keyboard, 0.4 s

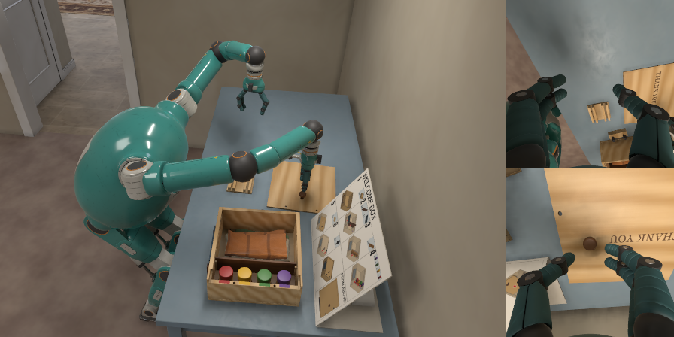R 233 1004 1152, 0 100 -1, 15 1 99, 43, tips 0 -31 145, 12 30 147, -12 30 147. L 32 881 1467, -1 100 1, 92 1 -39, 69, tips 0 44 146, 12 -42 147, -12 -42 147. Base. Camera 1090, 2 63 77, 100 -4 0

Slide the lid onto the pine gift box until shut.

R> f32 s3 i2 x5 thumb 0 2 0 index 0 -1 0 middle 0 -2 0
